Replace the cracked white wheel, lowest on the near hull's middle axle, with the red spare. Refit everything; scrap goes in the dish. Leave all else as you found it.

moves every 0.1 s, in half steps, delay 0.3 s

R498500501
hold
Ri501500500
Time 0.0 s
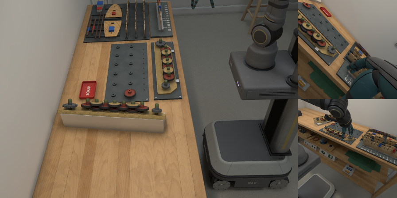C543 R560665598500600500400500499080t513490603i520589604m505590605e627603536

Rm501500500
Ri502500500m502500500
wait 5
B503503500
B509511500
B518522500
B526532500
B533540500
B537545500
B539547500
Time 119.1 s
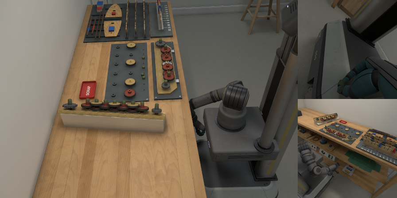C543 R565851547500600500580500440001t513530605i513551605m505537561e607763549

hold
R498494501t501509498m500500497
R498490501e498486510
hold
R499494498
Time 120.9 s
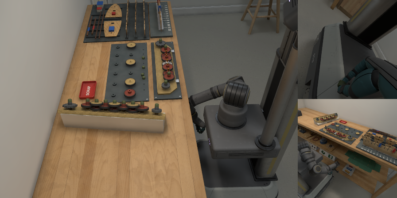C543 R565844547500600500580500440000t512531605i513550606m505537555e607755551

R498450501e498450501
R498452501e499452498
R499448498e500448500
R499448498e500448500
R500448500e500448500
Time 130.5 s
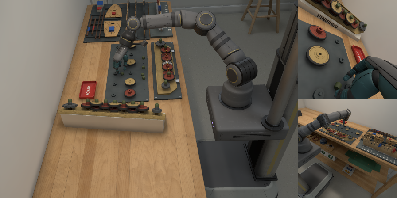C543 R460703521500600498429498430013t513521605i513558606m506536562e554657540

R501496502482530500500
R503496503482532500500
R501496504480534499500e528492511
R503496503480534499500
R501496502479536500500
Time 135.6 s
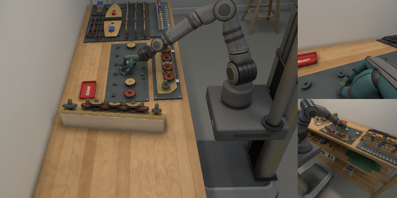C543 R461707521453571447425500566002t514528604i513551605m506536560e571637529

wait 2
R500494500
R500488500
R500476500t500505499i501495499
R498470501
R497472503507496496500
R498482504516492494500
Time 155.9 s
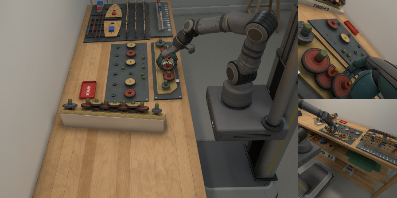C543 R513703524500600500400500497048t513506605i520567606m505568606e591628477

Ri499494499
R498496501t501513499i499492499m500493499
R498470501
R497442503
R487418500e499508474
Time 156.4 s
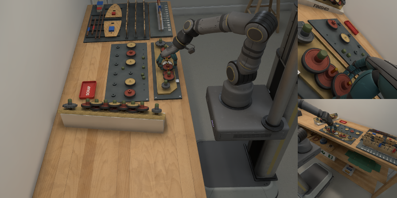C543 R513703524500600500400500497045t513509605i520567605m505567605e591628477

R473414499
R441430498
R409458499
R388494499500500500500
R382522498500500500500
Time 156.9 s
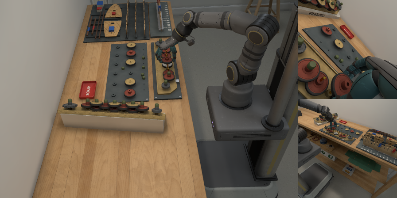C543 R511691524500600500400500497045t513508605i520566605m505567605e591629474

R383542496
R385550496
R390556495
R398562495
R421564494
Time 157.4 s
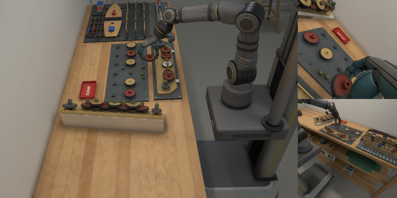C543 R490689523502600500400502497045t513508605i520566605m505567605e583625493

R445558495
R470538496
hold
hold
hold
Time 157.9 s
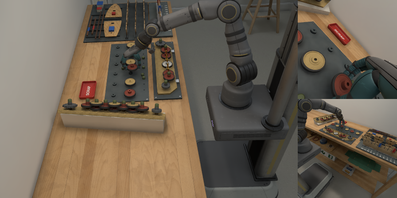C543 R471701522501600500400501497045t513508605i520566605m505567605e571631517

hold
R500502500
R497504500
R497508500
R497512500
R500512500
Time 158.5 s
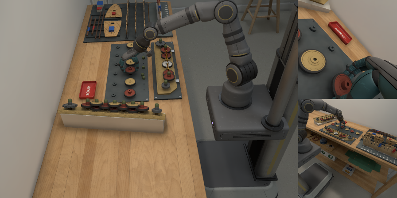C543 R469704522501600500400501497045t513508605i520566605m505567605e569632518

R501512502t500510499i500495499m500495499
Rt500504500i500499500m500499500
Rt500499500i500501500m500501500
R500500500t500499500i500502500m500502500
Rt500498500i500502500m500502500
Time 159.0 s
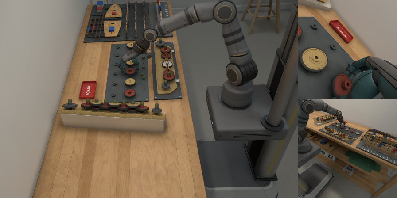C543 R469706522501600500400501497045t513508605i520566605m505566605e568632519

Rt500498500i500503500m500503500
Rt500496500i500506500m500506500
Rt500497500i500506500m500506500
Rt500499500
hold
R500496500
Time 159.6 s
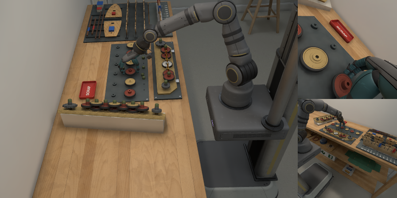C543 R469707522501600500400501497056t513503605i520573605m505573606e568633519

R501478502
R508456503t500503500i500497500m500497500
R536436511500500503500t500508500i500491500m500492500
R568428518500500506500t500512500i500488500m500488500
R598438521t500511500i500488500m500488500
R612456525500500503500t500511500i500495500m500493500e558470350
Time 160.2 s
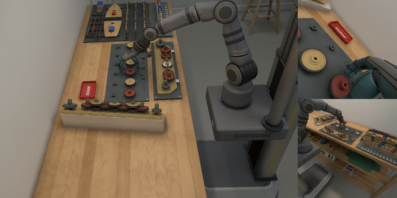C543 R470703522501600500400501497057t513504605i520574605m505574605e569632518

R621474527500500506500t500503500i500495500m500494500e534486328
R624480530499500508500t500503500e526504340
R627492531500500513500i500498500m500498500e529512380
R621514530499498511500t500506499i499497500m500497499e527514418
R595536521499498508500t500501500i500499500m500499500
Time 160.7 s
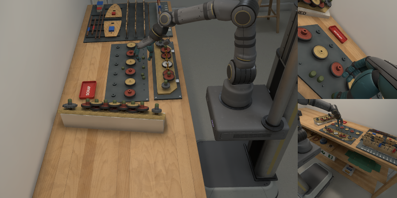C543 R492692528497600500400497497030t513518605i520560605m505560606e584625489

R560548514t500501500
R531540508498500501500m500501500
R512524505
hold
hold
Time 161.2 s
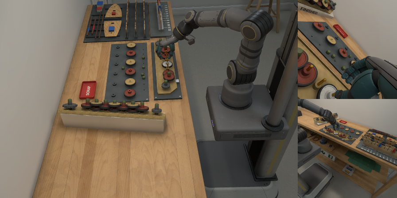C543 R511695533490599500401490496024t513520604i520558605m505558605e588627478

hold
R500510500
R500518500
R500522500
R498518501
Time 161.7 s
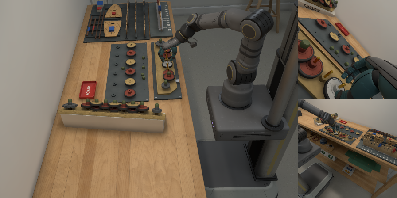C543 R513699533490599499401490497025t513520605i520558605m505558605e588627479

hold
hold
hold
Rt500505500i500495500m500495500
R497504500
Rt500505500i500495500m500495500
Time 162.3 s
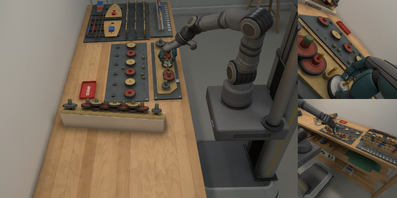C543 R513702533490599499401490497025t513520605i520558605m505558605e588626481

Rt500505500i500494500m500495500
R498504501t500505500i500495500m500495500
Ri500494500m500495500
Rt500499500i500494500m500495500
Rt500501500i499498500m500499500
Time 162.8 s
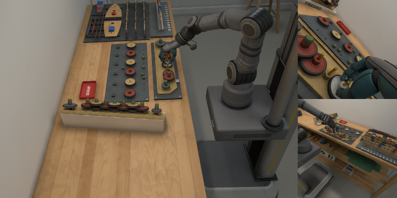C543 R513702533490600499401490497013t513526605i520551606m505552605e588626481

Rt500506498i499498498m500498498
Rt500511497i499497498m500497498
Ri499496498
Rm499496498
Ri499495498
